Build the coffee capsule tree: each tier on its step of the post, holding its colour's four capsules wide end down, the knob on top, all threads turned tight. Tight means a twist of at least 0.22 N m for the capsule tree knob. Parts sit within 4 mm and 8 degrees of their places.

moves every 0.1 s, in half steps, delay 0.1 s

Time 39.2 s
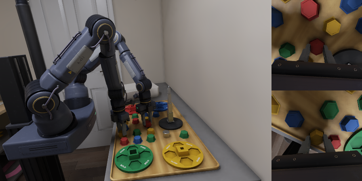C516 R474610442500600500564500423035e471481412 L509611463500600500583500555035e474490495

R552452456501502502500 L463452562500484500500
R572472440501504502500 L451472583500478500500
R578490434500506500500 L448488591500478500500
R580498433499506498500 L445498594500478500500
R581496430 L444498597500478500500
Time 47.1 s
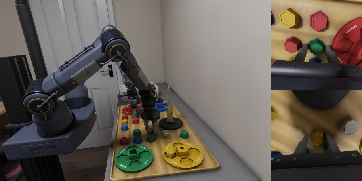C516 R512614444500600500566500425051e484497400 L490614496500600500494500600051e467481503

R497500499500500500500
hold
hold
R500498500
hold
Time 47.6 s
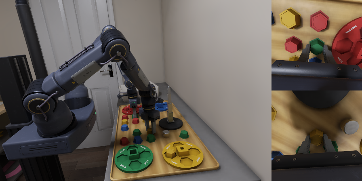C516 R512614444500600500566500425035e484497400 L490614496500600500494500600035e466481503

hold
R497490499500500500494 L500484500500500500495
R497474499 L500458500
R499458498500498500500e491482480 L497444480500508500500
R505448492500496500500 L495448444500520500500
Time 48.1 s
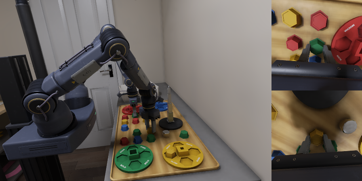C516 R512611444500600500566500425035e483494398 L490609496500600500494500600035e462476504

R515452477500492500500 L496462412502530499500
R528468465500488500500 L496480395502534499500
R535484455500486500500 L496494389500536500500
R538494452500486500500 L497498391499536503500
R539496450500486500500 L496498389498536501500
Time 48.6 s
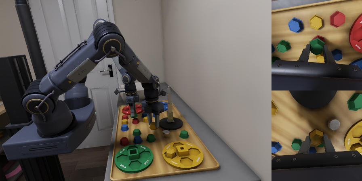C516 R518603438500600500572500430035e481492391 L489602474501600500519499598035e459473492

R537496450500486500500 L495498391500536500500
R537496450500484500500 L496498389500536500500
R539498454499484498500 L495498393500534500500
R539500454499486498500 L495500393497534499500
R536502453500486500500 L495502393497534499500
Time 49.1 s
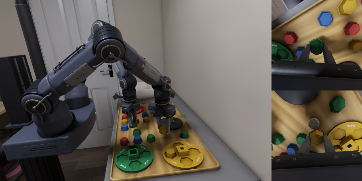C516 R529602424500600500581500441035e483496382 L489602445500600501551500586035e460477476

R538504452500484500500 L495504393500534500500
R538506452500484500500 L497506391500536500500
R532506459500488500500 L496506406500532500500
R525504468499490498500 L496506425499524498500
R517502481499494498500 L496504455497516499500
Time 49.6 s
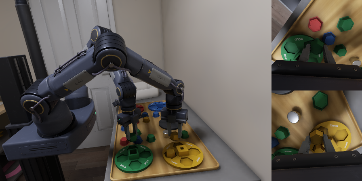C516 R540604411500600500588501453035e484502375 L488604414500600501577500564035e461488459

L496500484
hold
L499498503
hold
hold
hold
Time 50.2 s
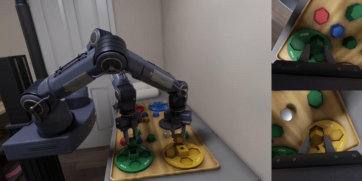C516 R541604409500600500589500455035e484503375 L488604410500600500579500561035e462489458

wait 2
R497520503502498499500 L498518505
R497540503 L498538505
R498546501 L497544503
R498532501 L499534503
R496518501 L499520503
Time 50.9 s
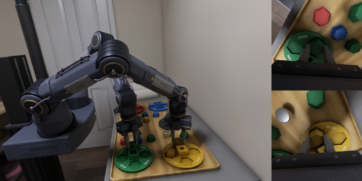C516 R541611409500600501590500456035e486507375 L488611411500600500579500561035e463492456

hold
hold
hold
R499498503500500500516 L498500501498500501516
hold
hold
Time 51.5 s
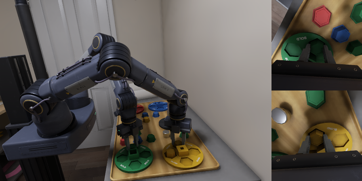C516 R541613409500600501590500456035e487508375 L488613411500600499579501561035e464494455

hold
hold
hold
R499486503e500502494 L497488503
R500466506 L495470504
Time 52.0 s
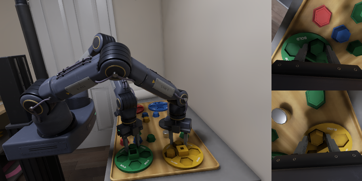C516 R541613410500600501590500456051e487508375 L488613411500600499579501561051e464494456

R511456524 L487460517
R527462552500498500500 L474460539502504499500
R539478573 L465474555502508499500
R542492581498496501500 L460490561500508500500
R538502571 L463504556500506500500
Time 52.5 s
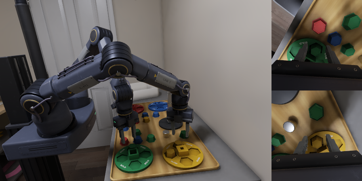C516 R547605419500600501590500456051e488509382 L483605418500600500581500558051e461485461

R529508557 L469510545
R517508534 L480508528502504499500
L490502512
R501500502
L498500501
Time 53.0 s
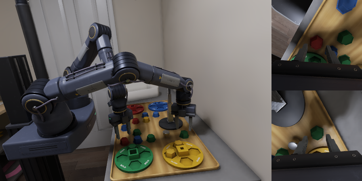C516 R553607431500600500591500458051e492517394 L477607427500600500584499555051e459481464

hold
R498498501500498500500
R498500501 L498502501
R498516501 L498516501
R499532503 L498530501498500501500
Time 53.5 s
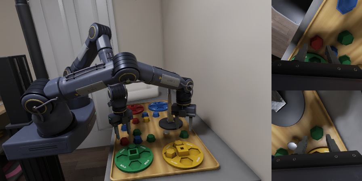C516 R554608431500600500591500458051e492518394 L477609427500600500584499555051e460482463

R498532501 L498532501
R498524501 L498526501
R496514501 L498514501
hold
hold
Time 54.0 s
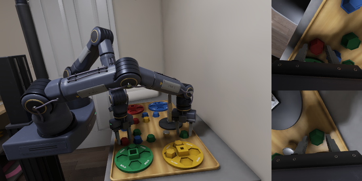C516 R554614431500600500591500458051e493522395 L477614427500600500584500555051e462486461

hold
R498498501500500500480 L498498501500498500480
hold
L498498501500500500500
hold
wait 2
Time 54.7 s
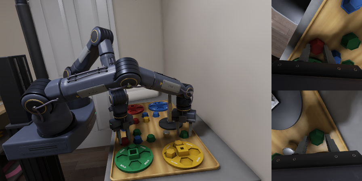C516 R554614431500600500591501458036e493522395 L477614427500600500583500555035e462486461

L499500503500500500495
hold
R498486501499500498494 L498484501
R498468501 L498458501
R490450497500502500500 L500442523e492462548
R474444488500508500500 L503448561e495460568
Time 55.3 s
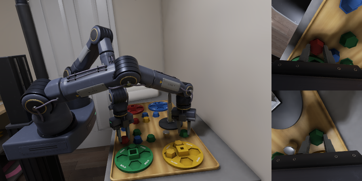C516 R553610431500600500591500458035e492517393 L477609428500600500583500555035e460481466

R458454477500512500500 L507466591e498466577
R441474466498516501500 L509482607e503474578
R432490459499518503500 L509494614e504482577
R429496457501518502500 L510498611e504488575
R429496457500518500500 L510498611e501490578
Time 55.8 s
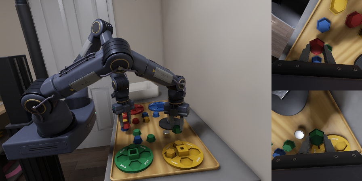C516 R542602424500600500585500448035e487504385 L479602450500600499583501555035e460475483

R430496459500518500500 L510496611e499492579
R430498459500518500500 L509498614e495494580
R430498459500518500500 L510498611e491498580
R430500459499518503500 L510500611e489502581
R429500457499518503500e470472470 L509502614e487504581
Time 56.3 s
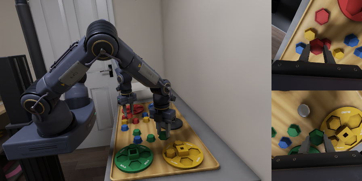C516 R522602412500600500574500433035e476489374 L483602483500600499583501555035e457473509

R432504459500518500500 L510504611e485508576
R432506459500518500500 L510506609e483512572
R438506463500516500500 L509506601e484514563
R452504473500512500500 L506506576e487512547
R470504481500508500500 L504504547e493508528
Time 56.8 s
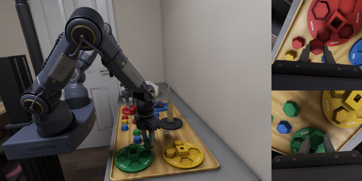C516 R506603402500600500564500423035e470483369 L485604510499600499583501555035e454475525

L500500519502500499500e498504511
Le501500502
L499498498
R498498501
R498508501 L497510499
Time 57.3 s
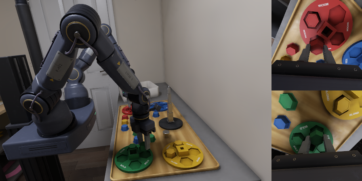C516 R502604400500600500561500421035e468482368 L486604516500600500583500555035e452476529

R500526500502498499500 L499528498497500499500
R500540500504498499500 L501540497
R499544498 L499542498
R497530499 L497528499
R498514501
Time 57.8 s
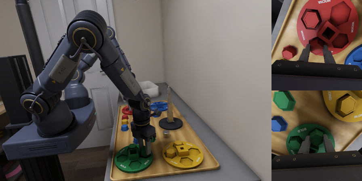C516 R502613400500600502561501421035e473487369 L486613515500600499583501555035e459482528

L498502501
hold
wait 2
R498498501500500500516 L497500499500500500516
hold
hold
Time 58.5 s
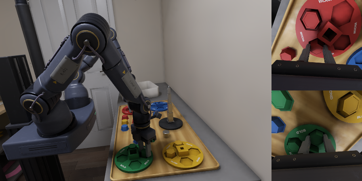C516 R502613400500600501562501421035e474488370 L486613515500600499583500555035e460482528

hold
hold
L498498501
R498496501 L498494501
R499476503 L498476494
R502458512500496500500 L500458483
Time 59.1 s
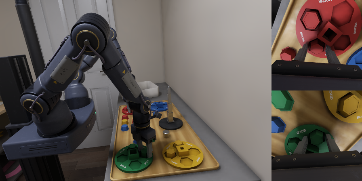C516 R502613400500600501562501421051e473486369 L486613515500600499583500555051e458480528

R508458535500484500500 L505458454
R515472560500472500500 L510472426
R521486575498466501500 L512486409
R522494579498466501500 L510496405
R520500578500468500500 L510502405
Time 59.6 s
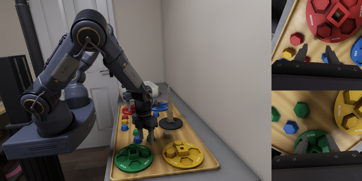C516 R506605413500600501577500436051e475487376 L488605499500600499583500555051e459476516

R518504574500468500500 L510504409502500499500
R515508560499474498500 L507506425
R511508543499482498500 L504508447
R506504521500490500500 L501506474
R501500508500496500500 L499502492
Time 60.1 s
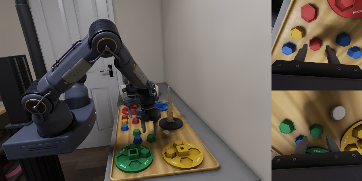C516 R511607429500600500589500455051e481492384 L491607479500600501583500555051e464478503

R498500501
hold
L498498501
hold
R499498498
R499498496
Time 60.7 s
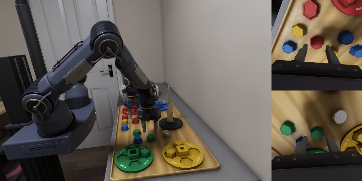C516 R511607429500600500590500456051e481492384 L491607479500600500583500555051e464478503

hold
hold
hold
R499516503 L498516501
R499534503 L498532501
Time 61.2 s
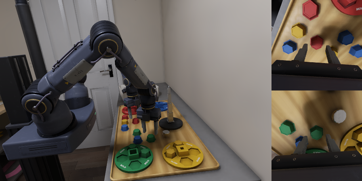C516 R511608429500600500590500456051e481493384 L491608479500600500583500555051e465479502

R498536501e517528505 L498534501
R498526501 L497526499
R498512501 L497514499
hold
hold
